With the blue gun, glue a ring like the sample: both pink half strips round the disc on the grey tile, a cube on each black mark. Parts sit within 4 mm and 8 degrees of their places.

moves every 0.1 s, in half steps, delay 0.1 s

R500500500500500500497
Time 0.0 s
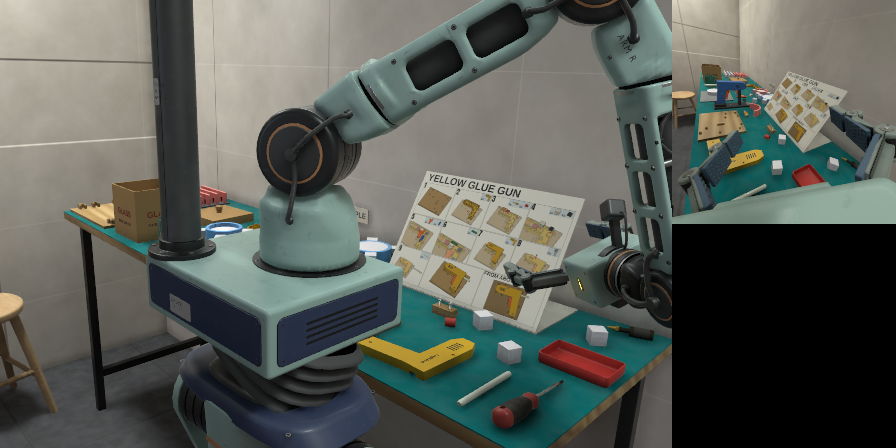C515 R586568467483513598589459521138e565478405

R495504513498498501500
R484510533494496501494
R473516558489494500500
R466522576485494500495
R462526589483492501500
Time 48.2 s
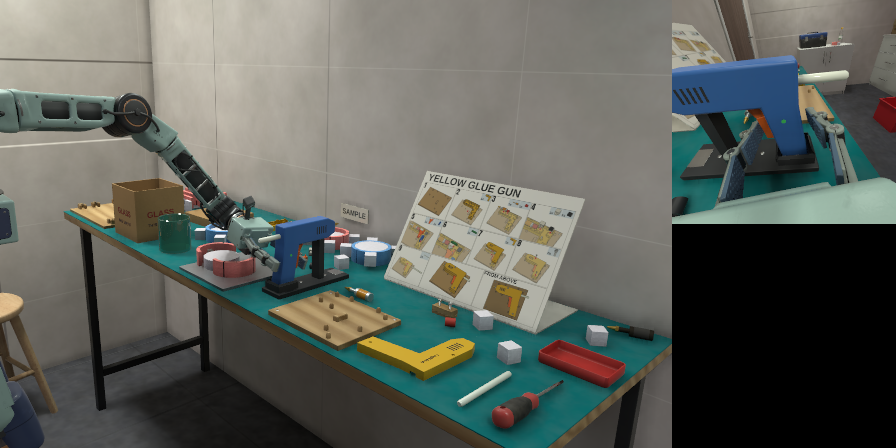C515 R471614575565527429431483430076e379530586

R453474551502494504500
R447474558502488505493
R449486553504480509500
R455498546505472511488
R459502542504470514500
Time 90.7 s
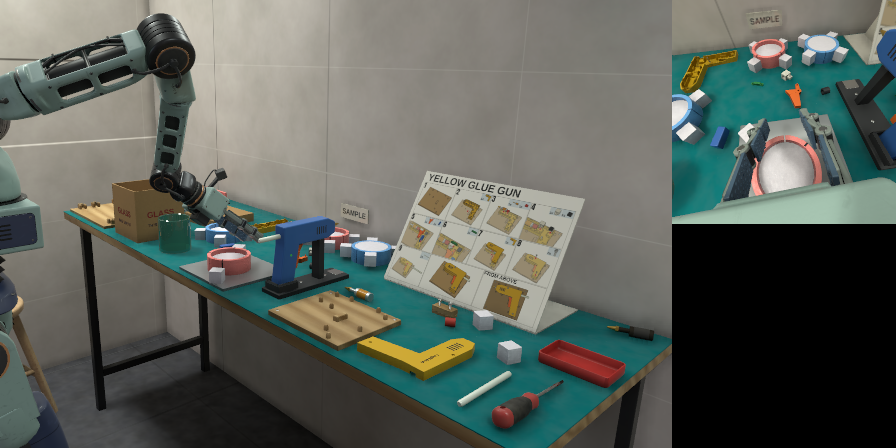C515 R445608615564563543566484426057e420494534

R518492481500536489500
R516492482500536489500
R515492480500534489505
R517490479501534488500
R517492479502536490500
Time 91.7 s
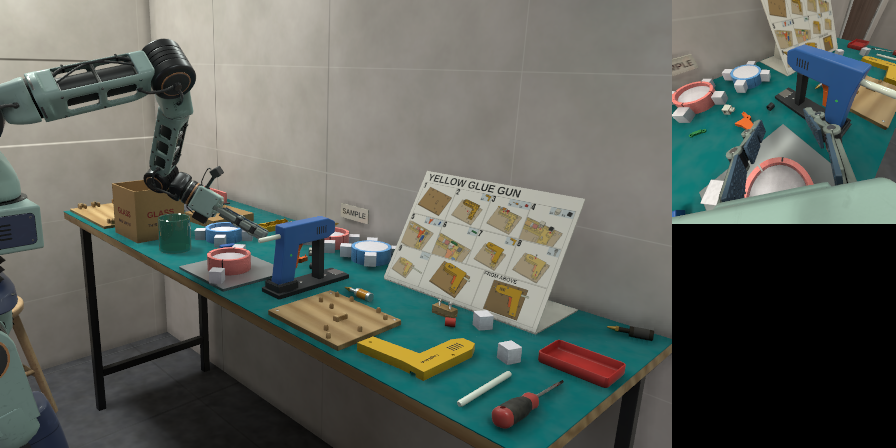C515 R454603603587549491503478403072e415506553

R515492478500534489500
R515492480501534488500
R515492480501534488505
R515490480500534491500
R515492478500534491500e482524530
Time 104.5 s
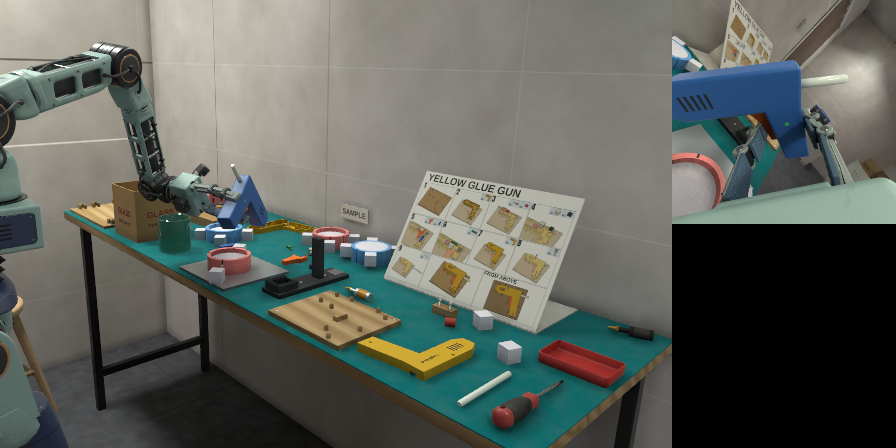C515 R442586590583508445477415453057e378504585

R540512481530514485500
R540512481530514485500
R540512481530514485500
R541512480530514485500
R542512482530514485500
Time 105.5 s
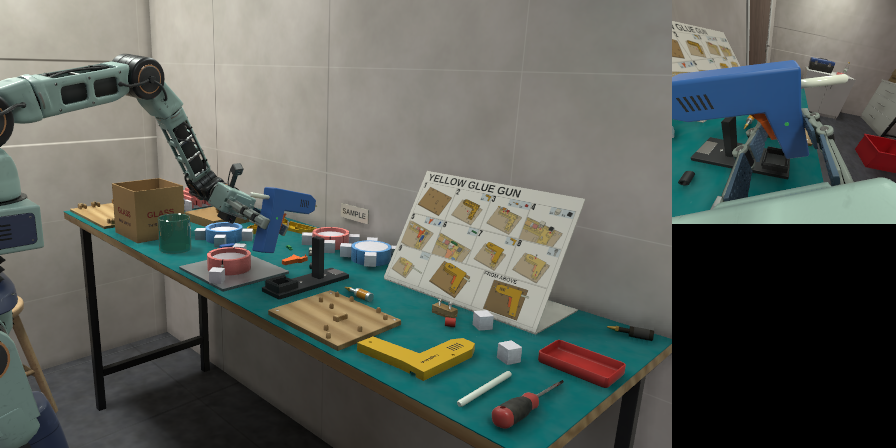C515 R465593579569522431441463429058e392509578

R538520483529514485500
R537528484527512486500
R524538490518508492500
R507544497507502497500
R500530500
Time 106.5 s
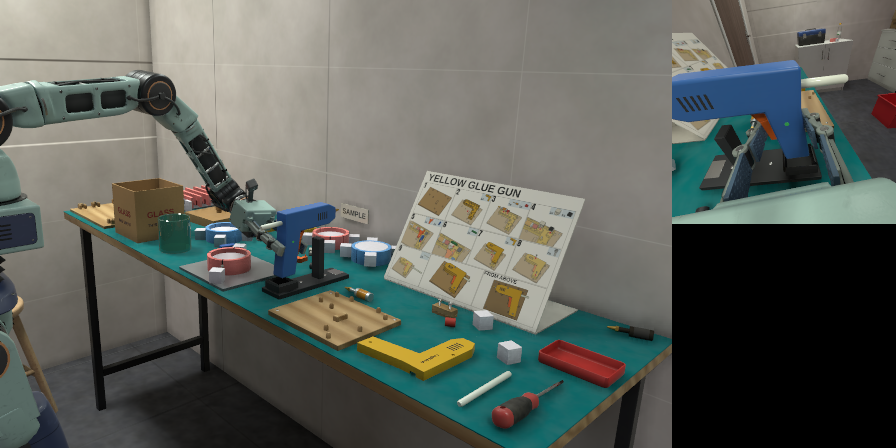C515 R473604576564531429430485430058e397517575

R497514497498500501500
R494532496
R495536498
R498530501
R502516499
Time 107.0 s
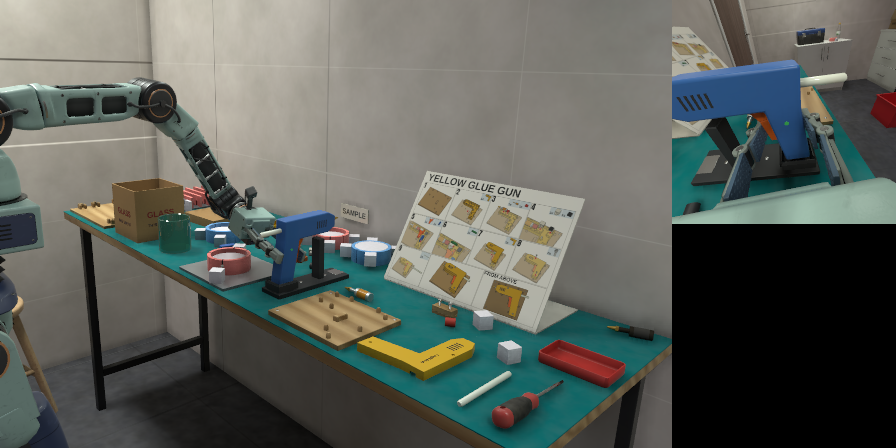C515 R472611575563530429430484431057e397523576

hold
hold
hold
R500500500499502498519
hold
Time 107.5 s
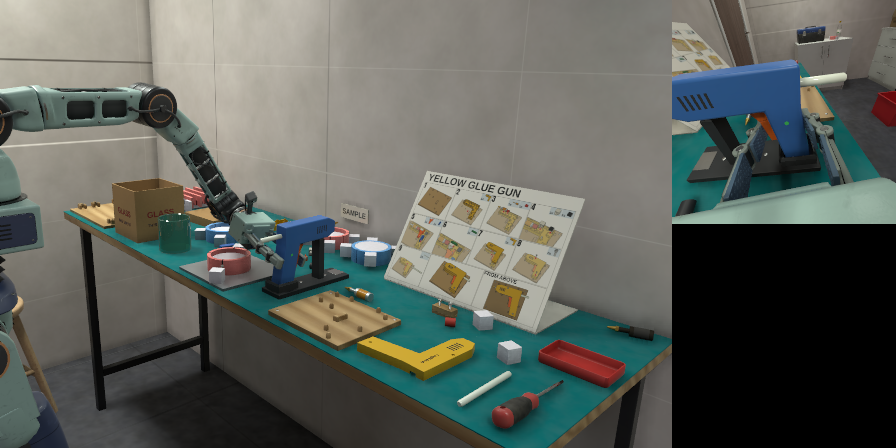C515 R472612575563531429430484431058e397524576

hold
hold
R496498502
R483490516
R469478533501498502500
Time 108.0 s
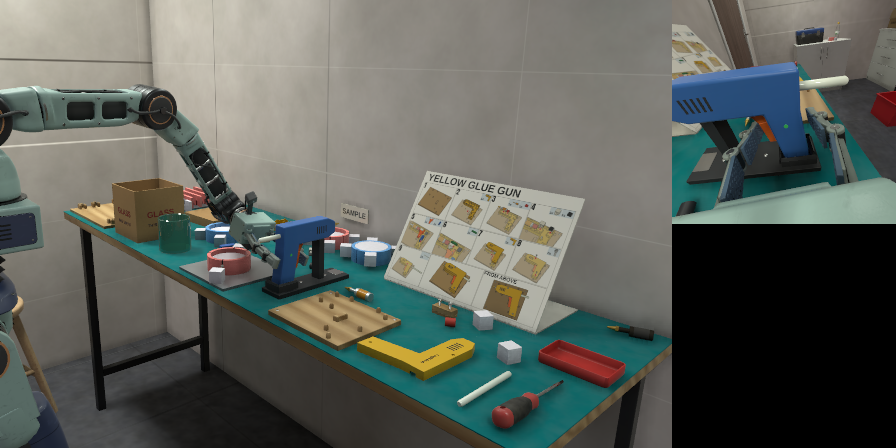C515 R472612575563530428429485431077e397524577

R457470543499492503500
R452472541500486504493
R461484521499478507500
R475498498500470509489
R481504486500466511500
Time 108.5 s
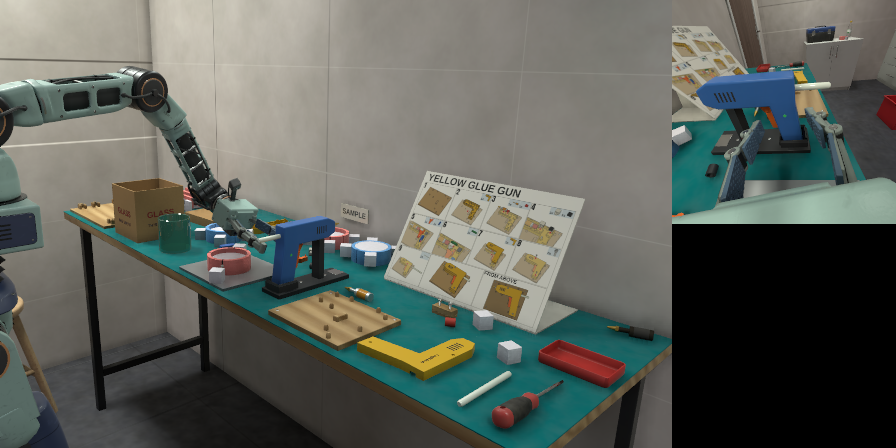C515 R461606584572532438441482422067e391510579

R481504486500466511496
R480504489499466512500
R479504487499466512495
R479504487500468511500
R481504486500468509496
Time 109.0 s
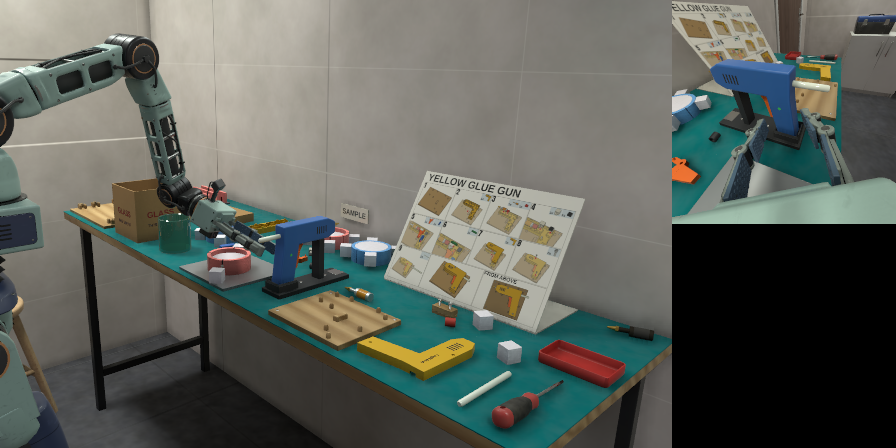C515 R456607580585540466473477406056e388494576

R481504486498466510500
R479504487499466512496
R479504487499466512500
R481506486499466512495
R479506487500466511500e523478468
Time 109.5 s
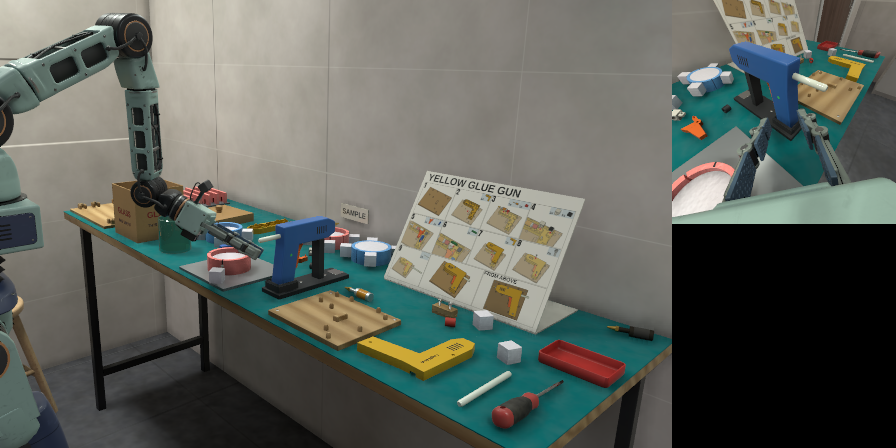C515 R451608577587549494507476403046e388485571

R479504487500466509496e545482452
R479504487500466509500e558486438
R481506486500466511496e562488427
R480506489500464511500e563488420
R480504489500464511495e560490413
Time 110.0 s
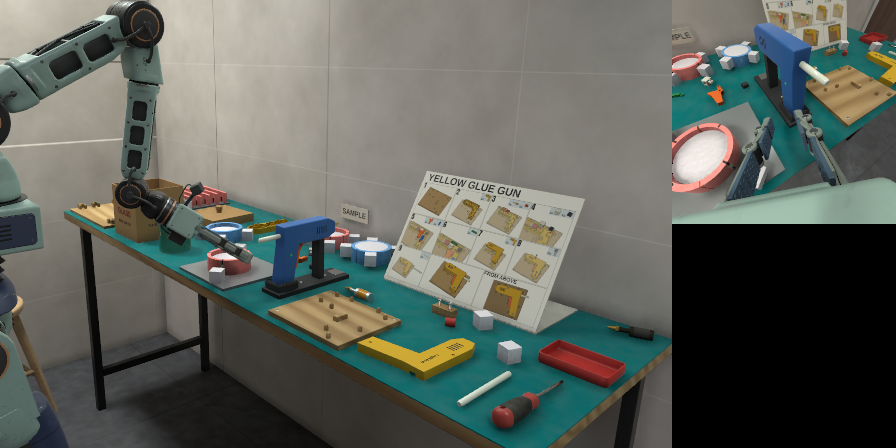C515 R445609573579557522540478411035e402481554

R479504487499464512500e555490402
R479504487500464511496e550492395
R479504487500464511500e540494393
R479506487500464509496e530490404
R479504487500464509500e514488422
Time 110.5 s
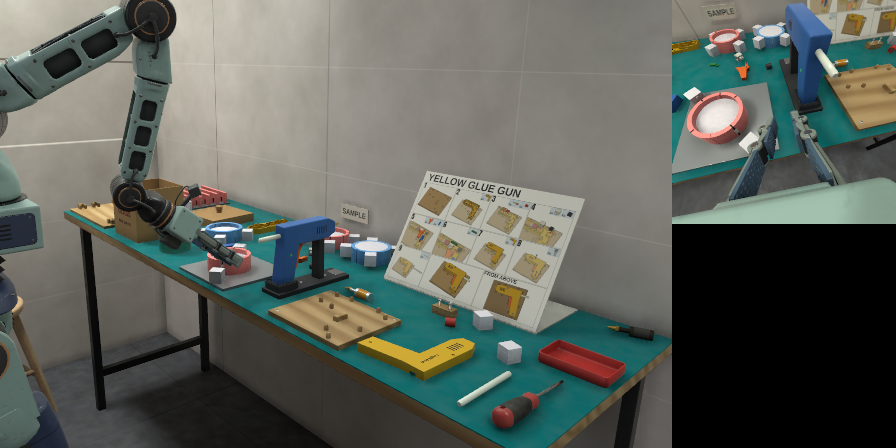C515 R439610570562564546569484429024e414479527

R478504485500464511495e505484432
R478504485500464511500e505486426
R478506485499464512496e505492413
R478506485499464512500e504496404
R478504485500464511497e501502397
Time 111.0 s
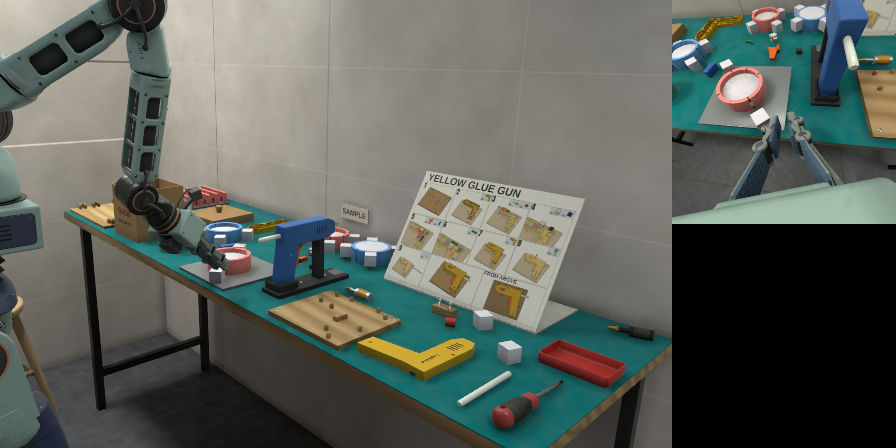C515 R433611567537569562589491456013e415476506

R477504486500464511500e498512390
R478504485500466511500e495520389
R484504488500472509500e493528398
R490504491501480506500e493530414
R496502495501488502500e495522450
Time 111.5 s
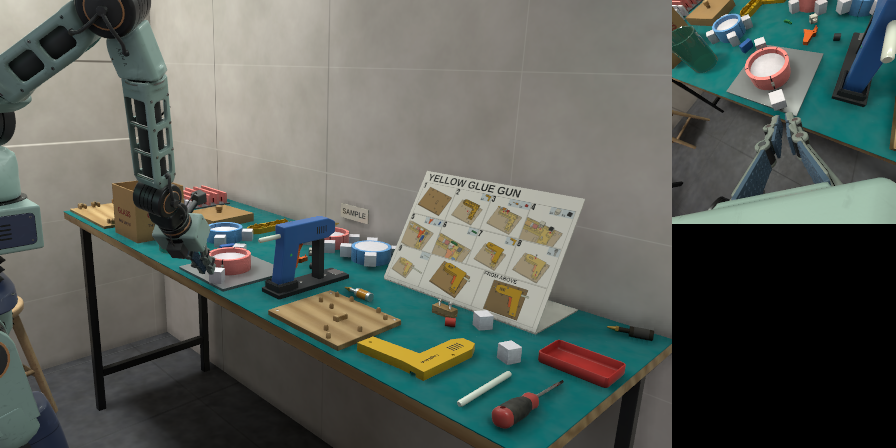C515 R428611564512571570599499484009e414482479

R500500500500496500503
R499500503500500500503
R499500503501500502503
R500500500501500502496
R500500500500500500500
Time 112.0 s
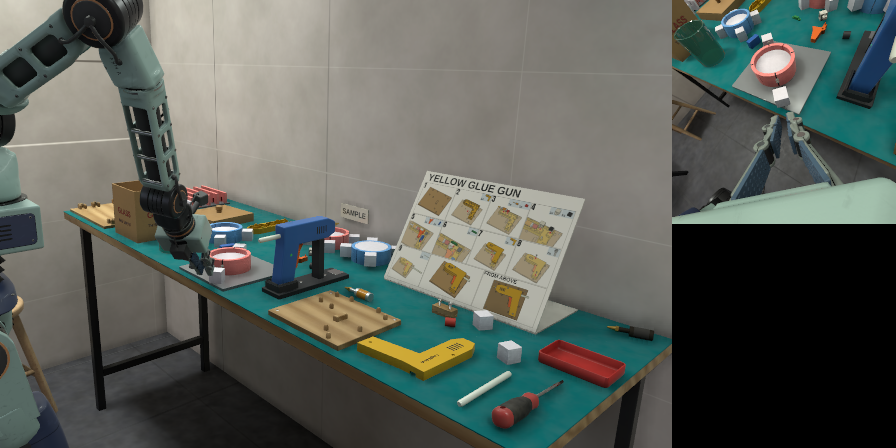C515 R427611563509571570599500488012e413483477

hold
hold
hold
R503504516e506512499
R505510533e516526502
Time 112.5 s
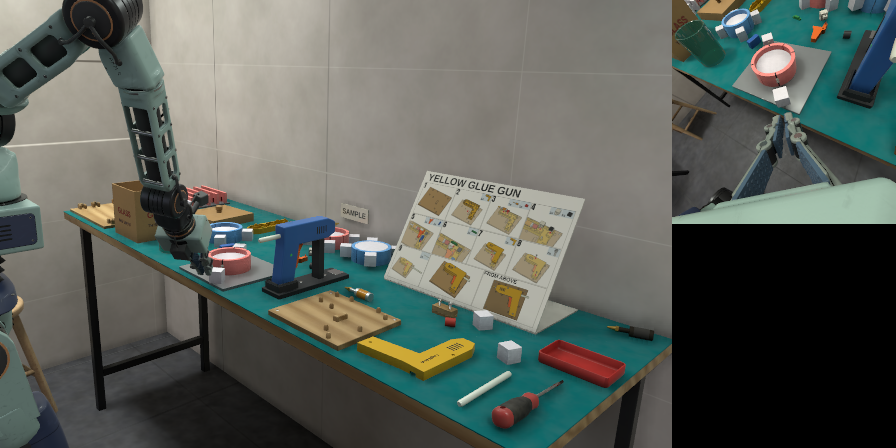C515 R428612565509571570599500488006e414484477

R507524541e525536511
R505534541e530544518
R501538528e525546511
R501532513e516538502
R503520512e511524506
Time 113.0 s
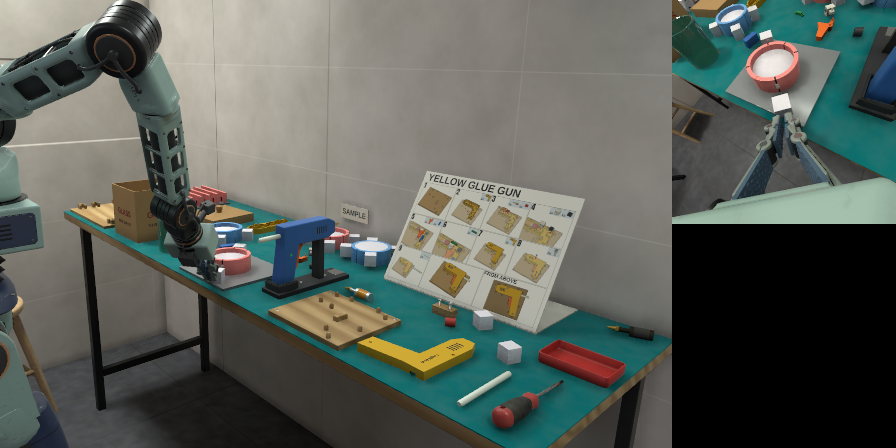C515 R429620573509571570599500487006e420495479

R503504523e509508516
R502500530e509500526
R503500531e509498535
R505500531e507496536
R504498529e506496534
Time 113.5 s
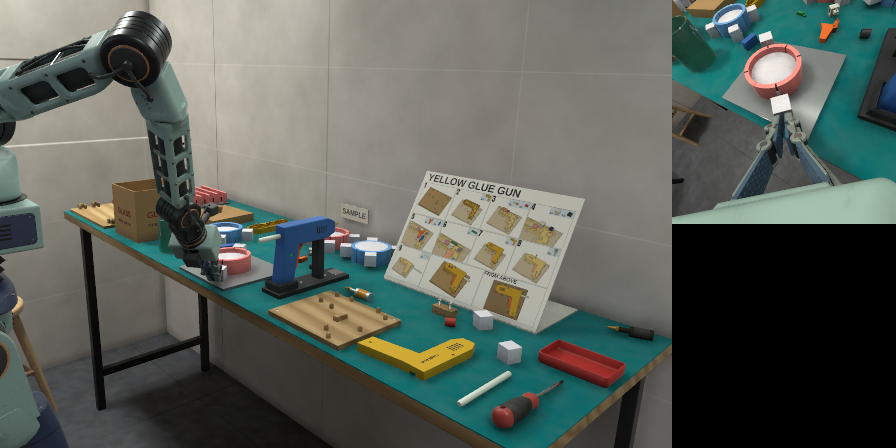C515 R430621581509571570599500487006e423496486

R503500523e505498526
R503500516e504500518
R502500510e502500510
R501496502500500500517e499498503
R499480492e492484486
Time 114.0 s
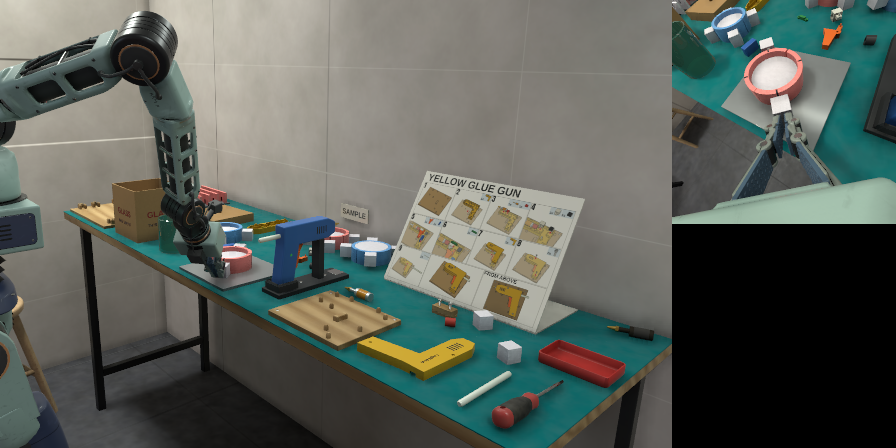C515 R430621585509571570599500487007e423496490

R498460490500500500540e483468477
R501444506496500500534e478452494
R504440533489500500500
R512454567483500501500
R513478590477500503500
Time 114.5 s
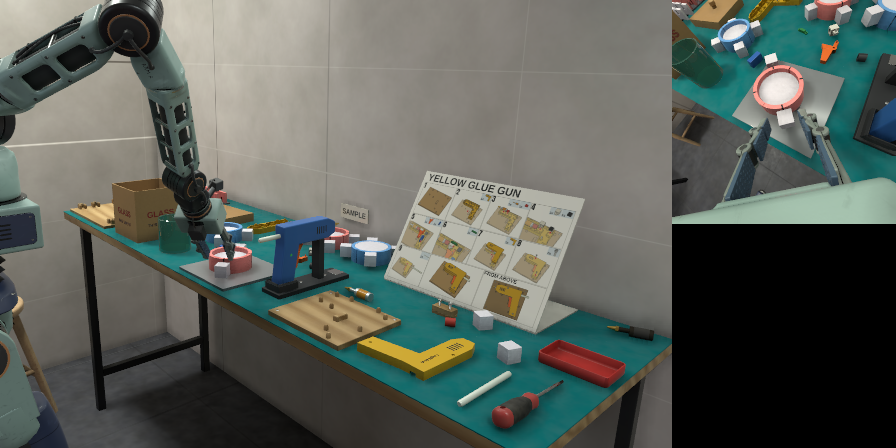C515 R431608591509576564599500487050e418481497

R514490601473500503500
R513492605473500503500
R514500603473500503500e460490644
R516508602472500501500e453506647
R513512605472500501500
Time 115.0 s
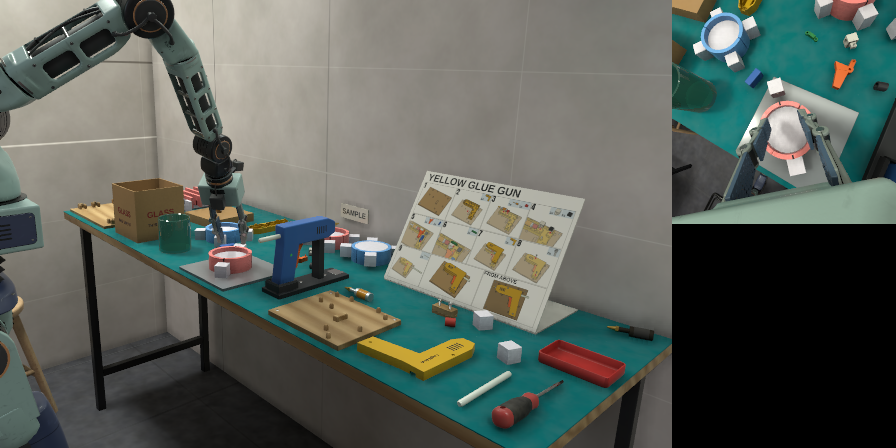C515 R434608619504590543599501488050e410477536

R511520596474502500500e455542627
R508530579480502500500e465552605
R507542556488500499500
R507546532495500498500
R504542514
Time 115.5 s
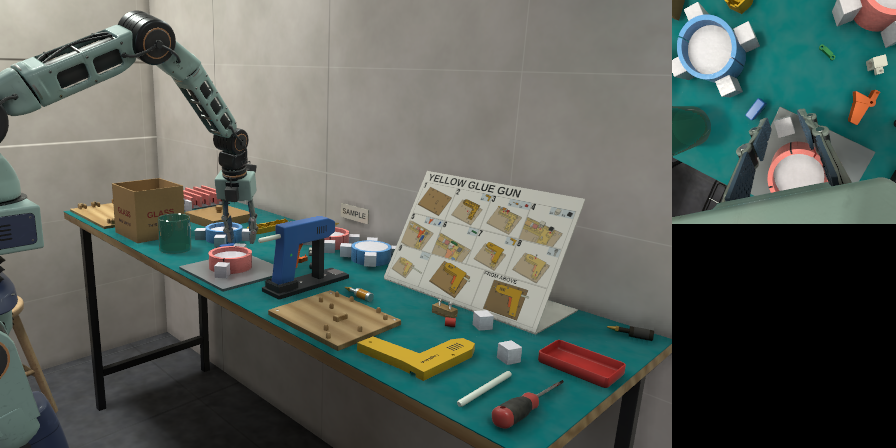C515 R436617638503596527599501488050e403492560

R502524505
R501508502
hold
R499500498500500500475
hold
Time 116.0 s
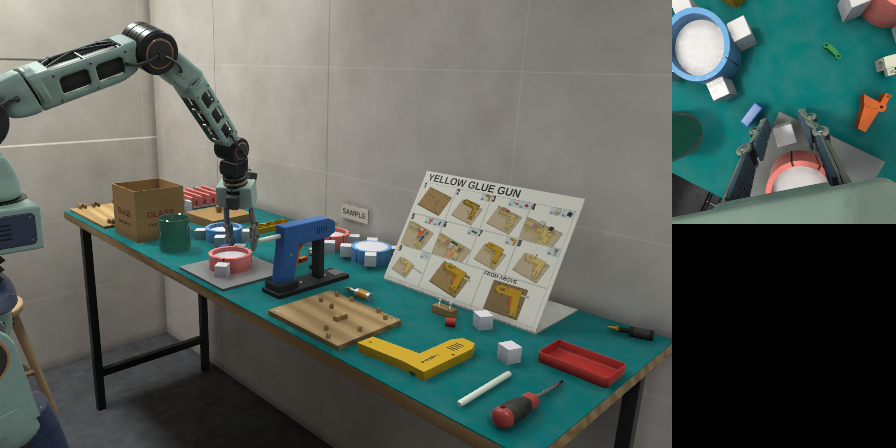C515 R436620639503596527599500488049e403494562

hold
hold
hold
hold
hold
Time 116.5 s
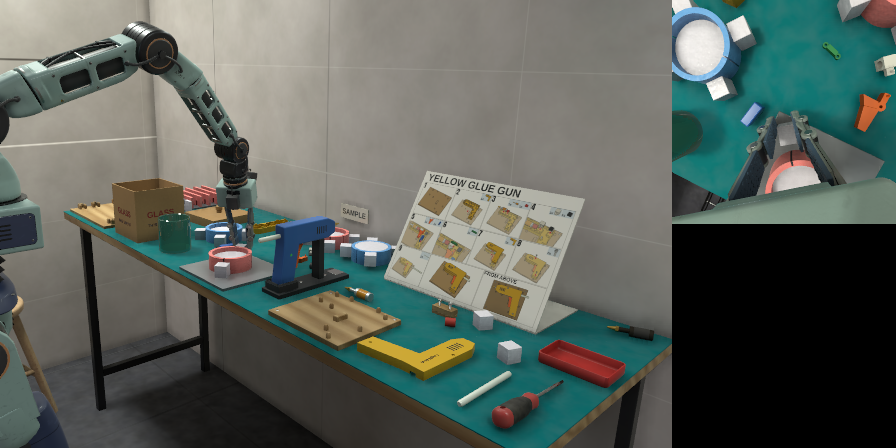C515 R436620639503596527599500488026e403494562

hold
R496502486
R494502472
R493502464
R492502466
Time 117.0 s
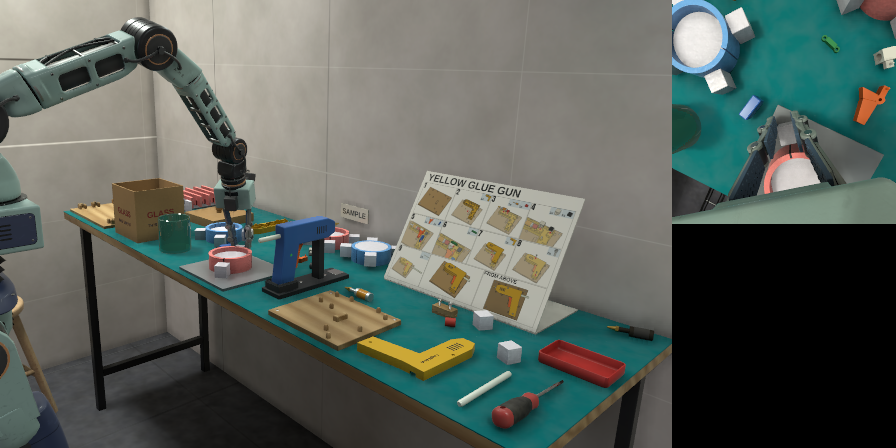C515 R435620634504596528599500488026e404491559

R493502475
hold
hold
hold
R499500498
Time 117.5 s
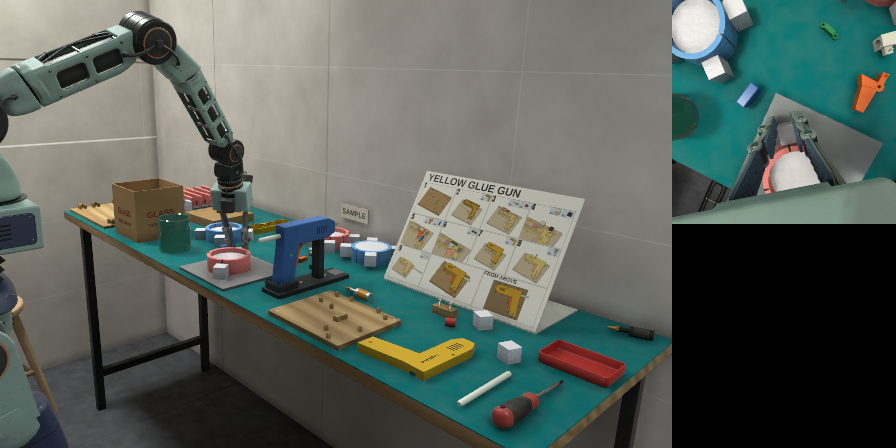C515 R434620631503596527599500488026e404489558

R499502494
R498502490
R497502488
hold
R501500497
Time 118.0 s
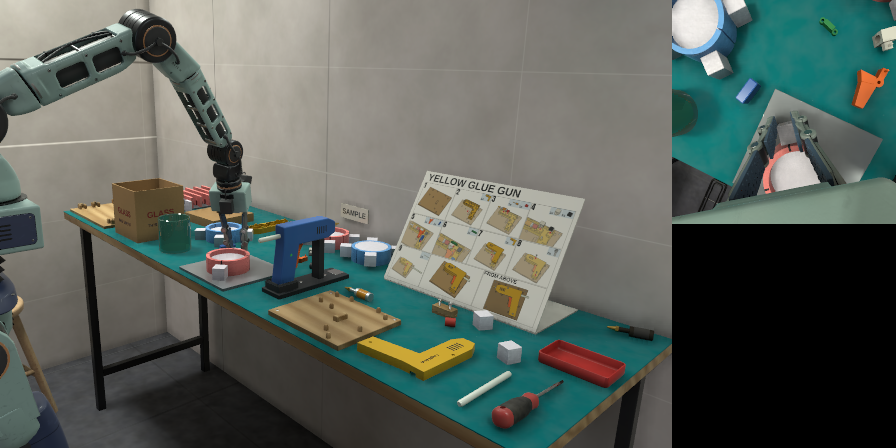C515 R434620629504596528599500488026e404488557

hold
hold
hold
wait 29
R500500504
R500500509
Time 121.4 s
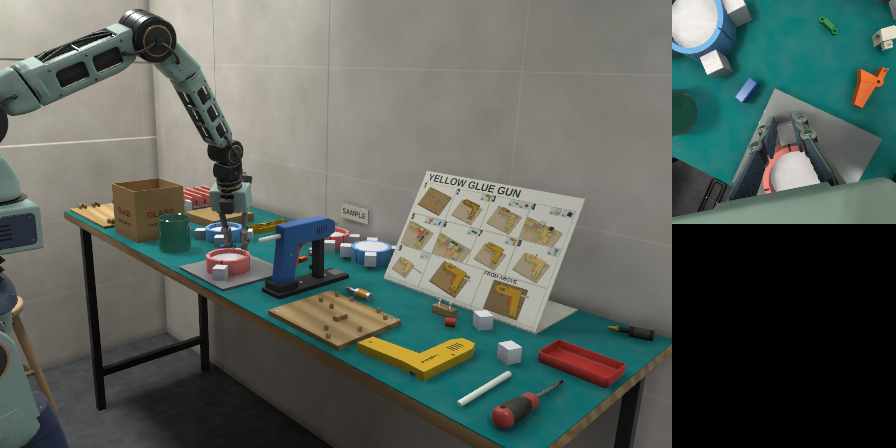C515 R434620629503596527599500488026e404488557

R500500509
R503500507
R508500503500506500500
R514500496500512500500
R516500491500516500500e489494509
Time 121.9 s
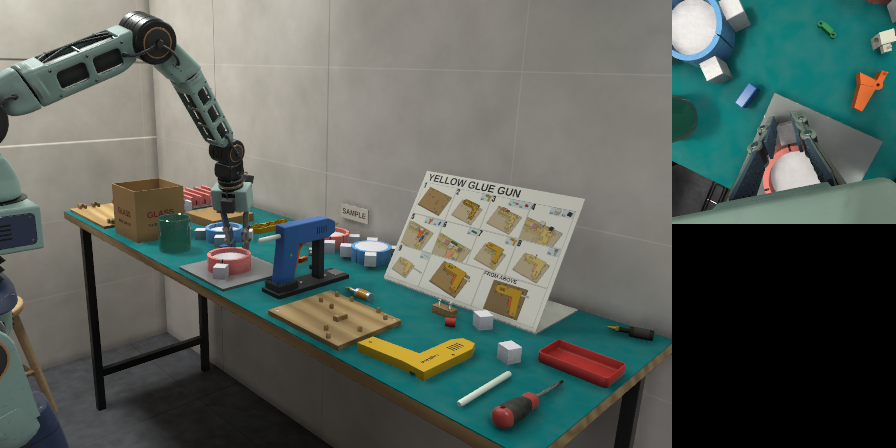C515 R436620630504596527599500483026e403489558

R518500490500518500500e486494513
R516500493500518500500e487494510
R518498492500518500500e489496509
R518498490500518500500e487496510
R516498491499518498500
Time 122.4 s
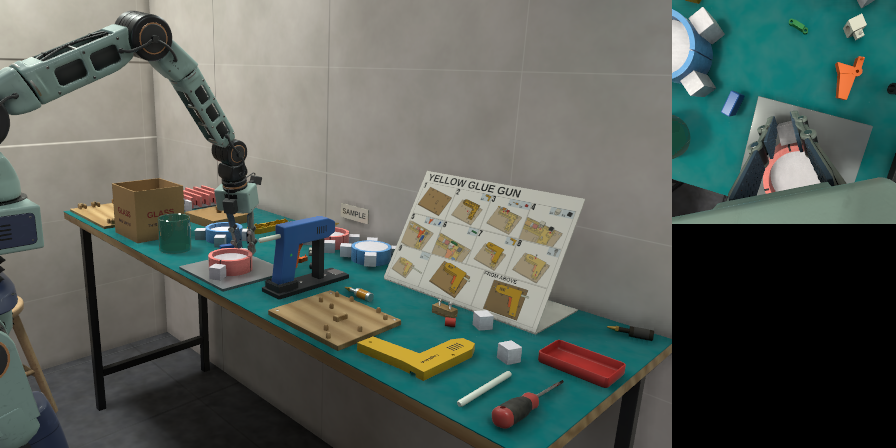C515 R441620627509596526594501467026e400488561

R515500489499518498500
R515500489500516500500
R515500489500516500500e490498511
R514500492500514500500e486498513
R505500498500508500500
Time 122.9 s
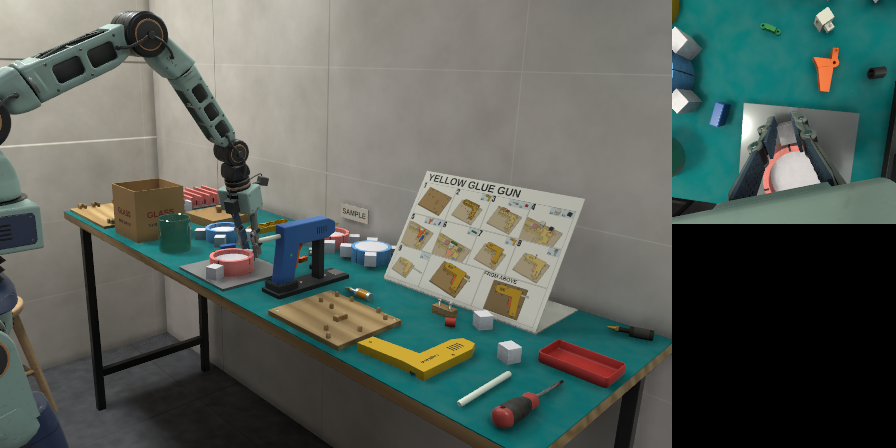C515 R445620625513596524588500453026e397487564

hold
hold
hold
R500500500500500500520
hold
hold
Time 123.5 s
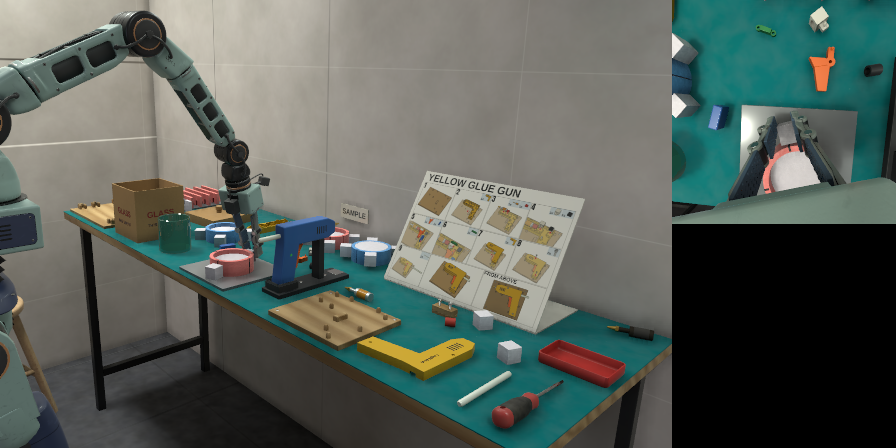C515 R445620625513596524587500451028e397487564

hold
hold
hold
hold
R499482498
R498460496e480470498
